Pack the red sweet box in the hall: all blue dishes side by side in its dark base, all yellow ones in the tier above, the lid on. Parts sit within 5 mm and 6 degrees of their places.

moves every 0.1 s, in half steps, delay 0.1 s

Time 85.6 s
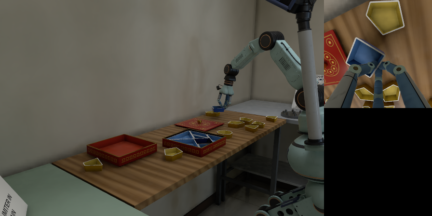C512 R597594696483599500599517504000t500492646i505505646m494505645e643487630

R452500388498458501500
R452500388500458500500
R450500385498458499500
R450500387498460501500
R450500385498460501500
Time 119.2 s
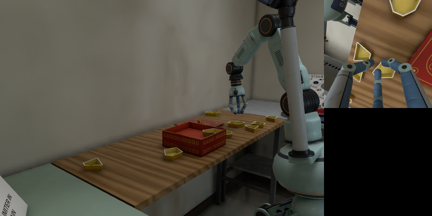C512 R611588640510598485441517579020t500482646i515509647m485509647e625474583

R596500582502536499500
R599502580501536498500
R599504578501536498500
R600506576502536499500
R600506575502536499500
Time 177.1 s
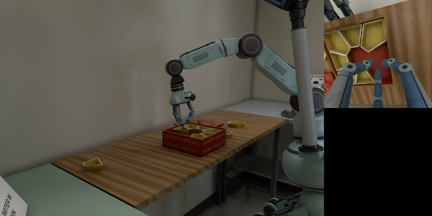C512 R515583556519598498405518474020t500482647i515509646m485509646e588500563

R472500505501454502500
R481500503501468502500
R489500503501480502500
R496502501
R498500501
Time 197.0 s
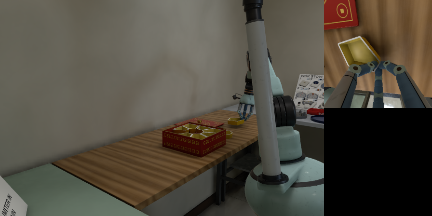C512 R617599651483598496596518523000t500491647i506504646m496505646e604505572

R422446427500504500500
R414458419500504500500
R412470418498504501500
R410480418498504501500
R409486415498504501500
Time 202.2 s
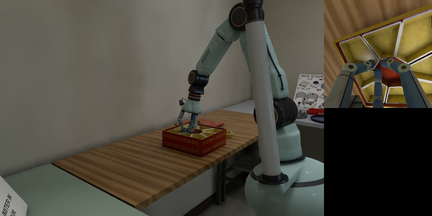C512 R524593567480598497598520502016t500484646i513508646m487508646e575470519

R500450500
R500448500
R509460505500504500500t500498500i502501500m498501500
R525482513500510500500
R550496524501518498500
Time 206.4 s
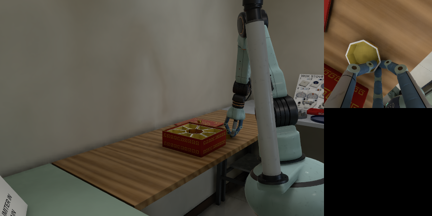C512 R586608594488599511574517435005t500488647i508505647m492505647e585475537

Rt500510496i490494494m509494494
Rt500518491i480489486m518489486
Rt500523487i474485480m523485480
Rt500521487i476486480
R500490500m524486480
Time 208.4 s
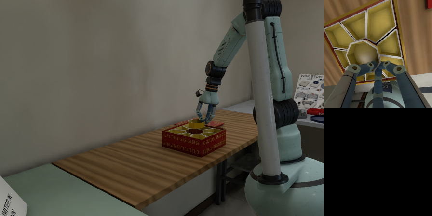C512 R544585568483599499598517505000t500491646i505504645m495504646e583466509

hold
hold
R500504500499500502500
R498510499
R498512499501500502500
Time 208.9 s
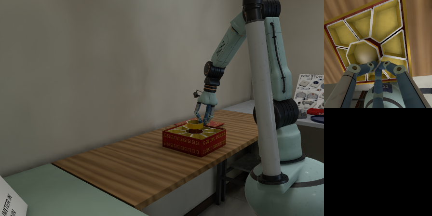C512 R543586568482598499598518507000t500491646i505504645m495504646e583466510

R500514500
R500520500
R500524500
R500522500
R500514500501500498500
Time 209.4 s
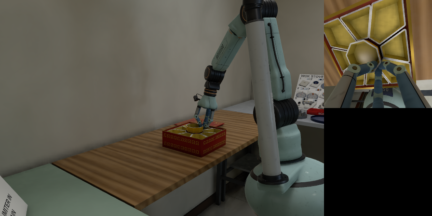C512 R543591568482598499598518507000t500491646i505504645m495504646e581467513

R498508499501498488500
R496504499502500478500
R494502500501500473500
R494500500502500476500
R496500501502500484500
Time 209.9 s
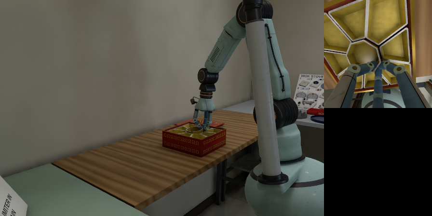C512 R543593568498600500600502507000t500491646i505504645m495504646e578469516

hold
hold
Rt500515492i482489487m518489486
Rt500505497i493496496m507496496
Rt500499500i501500500m499500500
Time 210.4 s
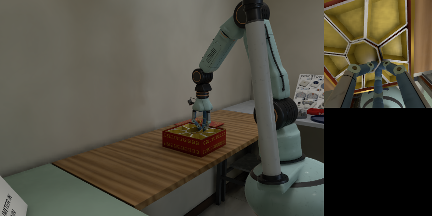C512 R542593568503600501600497507000t500490646i505504645m495504646e577469517

Rt500497500i503502500m497502500
Rt500496500i504502500m496502500
Rt500492500i507504500m492504500
Rt500494500i507503501
Rt500497500m494503500
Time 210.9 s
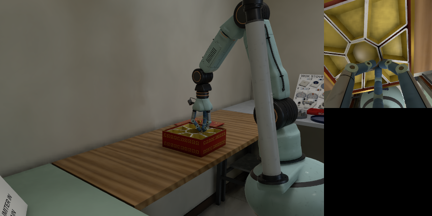C512 R542593568503600501600497507013t500483647i511507646m489507646e577469517

hold
Ri502501500
R500498500
R500488500
R500476500
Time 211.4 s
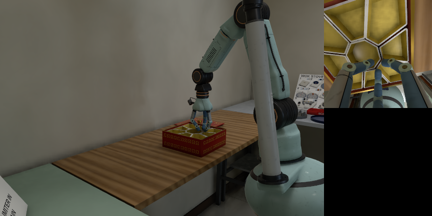C512 R542592568503600501600497507020t500481647i516509646m485509646e578469516

R500462500
R500452500
R500448500
R502452501
R502472509
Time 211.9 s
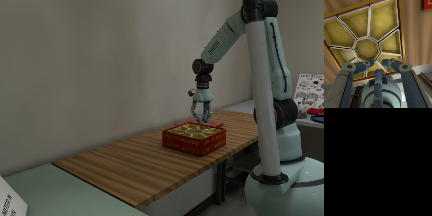C512 R542580568502600501600498507021t500482647i516509646m484509646e583466509

R500490515
R502502517
R502502515
R502500509
hold
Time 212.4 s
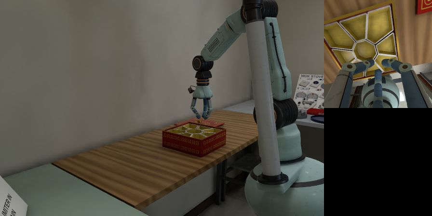C512 R543578572502600501600498507021t500482647i516509646m484509646e582467511

hold
R501500519500496500500t500494500i506503500m494503500
R504500540500490500500t500490500i509505500m491505500
R505500566500484500500
R507500589500480500500
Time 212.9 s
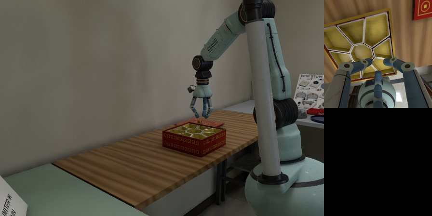C512 R544578578502600500599498513034t500474647i521512646m479512646e580467513

R511502606499476502500
R512502617499472502500
R513502620502470501500
R513504620502470501500
R513508622502470501500
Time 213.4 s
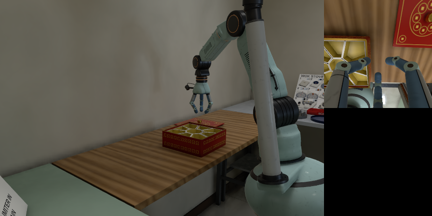C512 R547579611501600500592499540041t500472647i525514646m476514646e573478537

R511512621502472501500
R511514621502472501500
R511518619502472501500
R512526617502472501500
R512536611501474502500
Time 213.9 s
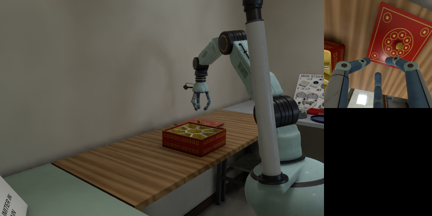C512 R551583641501600500580500560041t500472647i525514646m476514646e571493557

R509544591501478502500
R505548566502484501500
R502544540502490501500
R501536521
R500518506502498501500
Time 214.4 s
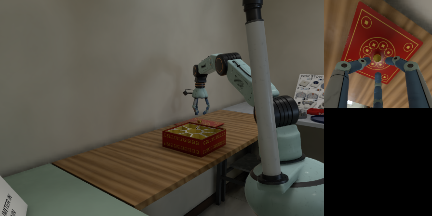C512 R553595659500600499569501572041t500472647i525514646m476514646e572517575

R500506500
R498500499
hold
R500502500
R501506496501498498500
R502512492
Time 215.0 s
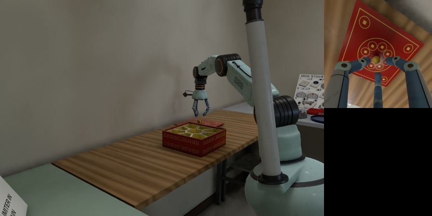C512 R553596660500600500568500573041t500472647i525514646m476514646e572518576

R500518492500498500500
R502524494
R501528498500498500500
R500530500
R500526500
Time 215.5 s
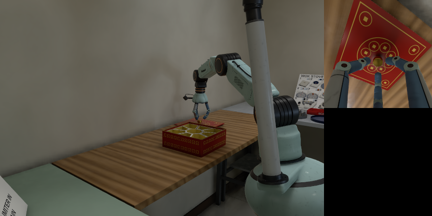C512 R553603658500600500567500574041t500472647i525514646m476514646e572518576

R500524500
R500516500
R500510500
R500506500
hold
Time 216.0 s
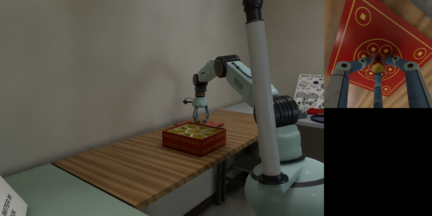C512 R553607658500600500567500574041t500472647i525514646m476514646e571520576

hold
Rt500505500i496498500m504498500
hold
Rt500505500i496498500m504498500
Rt500505500i496498500m504497500
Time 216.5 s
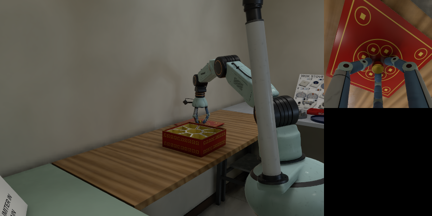C512 R553608658500600500567500574034t500476647i522513646m479513646e571520576

Rt500505500i496498500m504497500
Rt500505500i496498500m504497500
Rt500499500i496497500m504498500
Rt500499500i496497500m500500499
Rt500507497i495497497m507496497
Rt500518492i482490489m519489489
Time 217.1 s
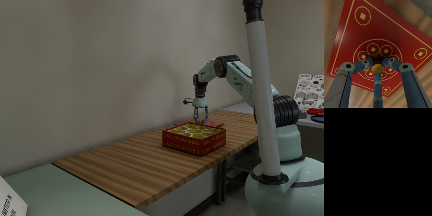C512 R553608658500600500567500574024t500480647i516509646m482510646e571520576

Rt500523489i477487485m525485485
Rt500521490
Rt500520490
R500496500
R500480500
R497458495t500521489i477486484m525485483
R490430485t500523487i474485481m528483480
R481410470t500526485i471483478m530481477
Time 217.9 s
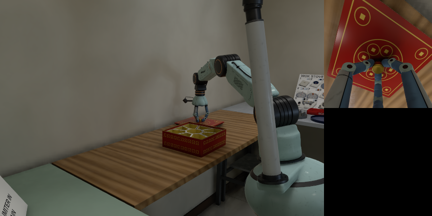C512 R553604658500600500567500574022t500482646i516509646m483510646e571518575

R466408447t500527484i470482477m532480476
R454424425
R441444410
R436464400
R432480397
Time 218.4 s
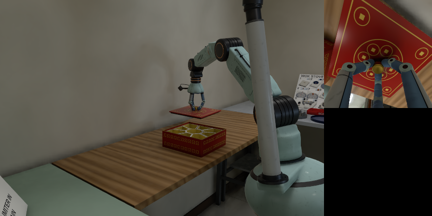C512 R541582639500600501567499574021t500482646i516509645m484510646e567494557

R432492397498498499500
R432496397
R432498397
R443498410
R453498427
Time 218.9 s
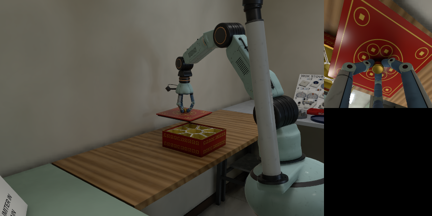C512 R522581611501600501566499575021t500482646i516509645m484510646e563484540

R465498445i469484477m531480476
R474498464
R486496482
hold
hold
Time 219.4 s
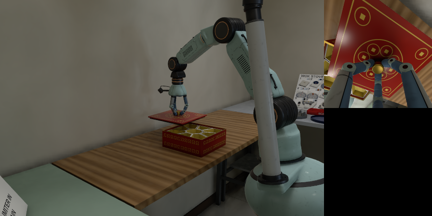C512 R514581600501600500566499575021t500482646i515509645m483510646e562482536

hold
R504500493
R508500486
R516500473498498499500
R521502460
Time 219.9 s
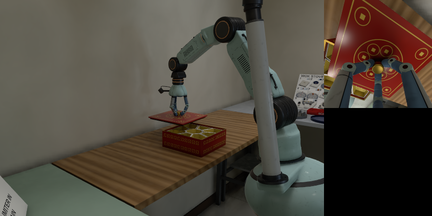C512 R515581599501600500566500575021t500482646i515509645m483510646e563481535

R526502449498500499500
R532504442496500499500
R536504437496500499500
R536504435496500499500
R534504435494500498500
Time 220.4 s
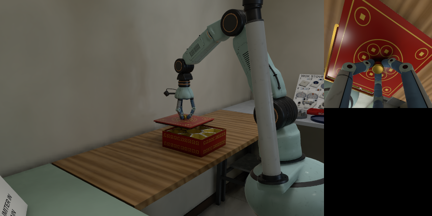C512 R524583583501600497566501575021t500482646i515509645m483510646e570473524

R533504440
R529504448496498499500t500526485m531479476
R524504457496498499500
R517502469496500499500
R510500480
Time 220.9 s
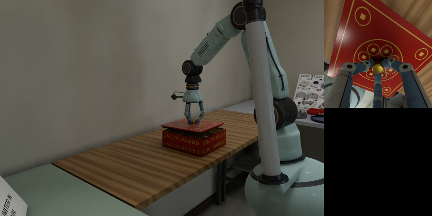C512 R532584568502600494565503576021t500482646i515509645m483510646e576469517

R505506491
R502514499
R501512504
R500504506500502500500
R500500506502504501500
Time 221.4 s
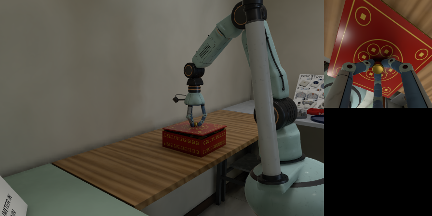C512 R533587567502600493566504575021t500482646i515509645m483510646e575470518

R501502504
R501504502502502499500
R500504500504500499500
R501504498504500501500
R501504498503500503500
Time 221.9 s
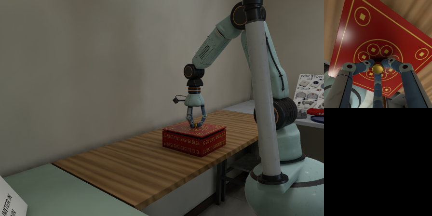C512 R533588568502600496567502574021t500482646i515509645m483509646e575470518

R501502498503500503500
R501500498
R501500498502498501500
hold
R500500500500500500500
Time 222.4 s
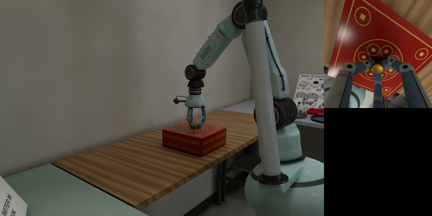C512 R533589568500600499566501575021t500482646i515509645m483509646e575469517

hold
R500502500t500520489i477487485m525484483
Rt500507497i491495496m509494496
Rt500499500i501500500m499500500
Rt500497500i502502500m498501500
Rt500495500i504502500m496502500
Rt500490500i509505500m492505500
Ri509505501
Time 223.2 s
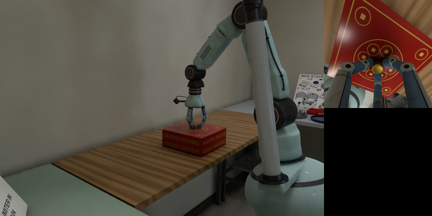C512 R533589568500600498566501575029t500477646i518511646m480511646e575469517

Rt500495500i506503501m496503500
hold
hold
R500498500
R500490500
R500480500
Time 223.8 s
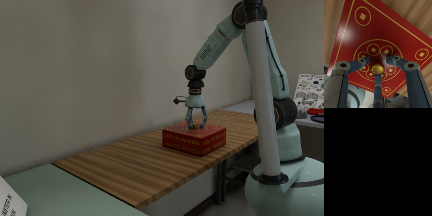C512 R533589568500600498566501575044t500470647i526515647m474515647e576469517

R502472499
R502466499t500494500i505503500m495503500
R502452499t500491500i508504500m493504500
R505436497m493504500
R511424489
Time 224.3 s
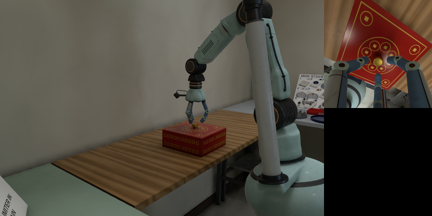C512 R533578567500600499566501575055t500464647i531518647m469518647e581467511

R520422480
R528440474
R533460471
R530480473
R522494479
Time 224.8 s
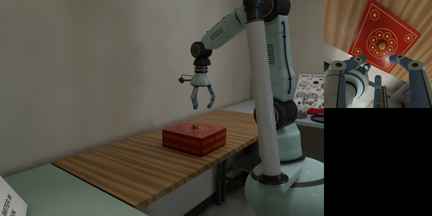C512 R540562561500600499566501575061t500461647i534519647m467519647e591464499

R511500489
hold
hold
hold
hold
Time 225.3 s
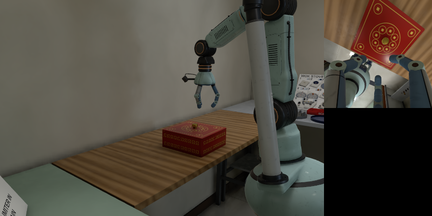C512 R542562559500600498566501575061t500461647i534519647m467519647e592464497

hold
hold
hold
hold
hold
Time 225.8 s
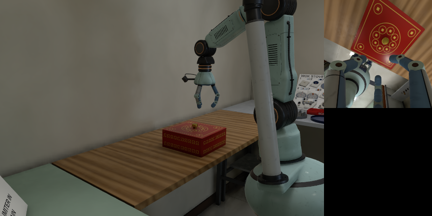C512 R542562559500600498566501575061t500461647i534519647m467519647e592464497

hold
hold
hold
hold
hold
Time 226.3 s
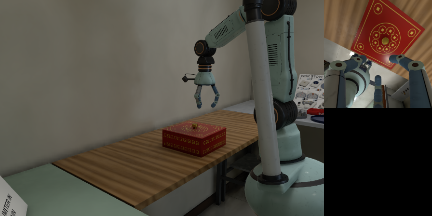C512 R542562559500600498566501575061t500461647i534519647m467519647e592464497

done
